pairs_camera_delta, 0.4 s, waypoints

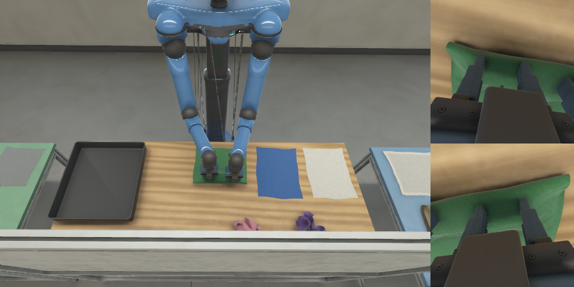R -32 193 1347, -1 54 84, -100 -2 0, 50. L 102 206 1340, -1 54 84, -100 -1 0, 50. Base. Camera 1278, 1 -54 -84

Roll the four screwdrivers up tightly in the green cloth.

R: position x=+0 y=-12 z=+12 rotation rx=+0.1 ry=-0.2 rz=+0.1 | L: position x=+0 y=-12 z=+10 rotation rx=+0.1 ry=+0.1 rz=+0.0 | base forward=+0 left=+0 turn_left=+0.0
